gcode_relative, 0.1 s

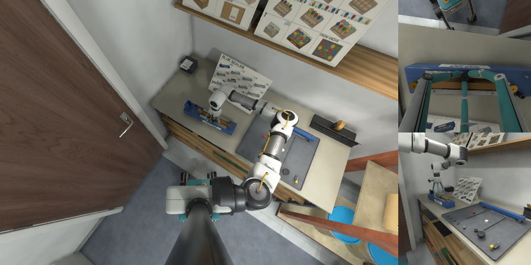R 530 -121 83, 3 -1 -100, 84 54 2, 21, tips 0 -17 200, 15 8 199, -15 9 200. Base. Camera 45 -9 1104, 36 -1 -93, -3 -100 0

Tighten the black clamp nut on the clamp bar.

G91 G1 X0.0 Y0.0 Z0.0 A0.0 B0.0 C0.0 S3.8
M100 (index) -1.7 -0.4 0.4
M100 (middle) 1.4 -0.2 -0.5
